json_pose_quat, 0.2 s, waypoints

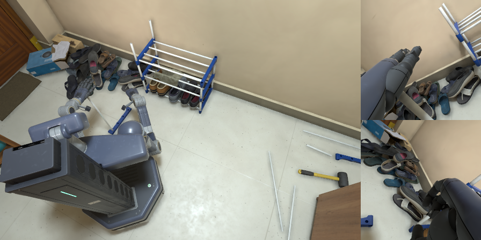R 540 -201 353, 33 9 -94, 90 27 34, 20, tips 17 23 106, 17 71 107, 7 44 74, -10 40 66, -21 39 60. L 539 27 489, 44 -20 -87, -79 38 -48, 29, tips 56 -104 74, 27 -143 97, 4 -153 102, -18 -145 97, -40 -123 85. Base. Camera -404 -361 1586, 47 -9 -88, -28 -96 -5
{"right": {"position": [0.540, -0.201, 0.353], "rotation": [0.107, 0.586, 0.791, 0.139], "gripper": 0.020, "thumb": [0.017, 0.023, 0.106], "index": [0.017, 0.071, 0.107], "middle": [0.007, 0.044, 0.074], "ring": [-0.010, 0.040, 0.066], "little": [-0.021, 0.039, 0.060]}, "left": {"position": [0.539, 0.027, 0.489], "rotation": [0.136, -0.515, 0.820, -0.210], "gripper": 0.029, "thumb": [0.056, -0.104, 0.074], "index": [0.027, -0.143, 0.097], "middle": [0.004, -0.153, 0.102], "ring": [-0.018, -0.145, 0.097], "little": [-0.040, -0.123, 0.085]}, "base": [0.000, 0.000, 0.000]}

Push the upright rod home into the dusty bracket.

{"right": {"position": [0.541, -0.201, 0.351], "rotation": [0.105, 0.587, 0.791, 0.138], "thumb": [0.017, 0.023, 0.107]}, "left": {"position": [0.540, 0.027, 0.460], "rotation": [0.129, -0.515, 0.822, -0.205], "ring": [-0.018, -0.145, 0.098]}}
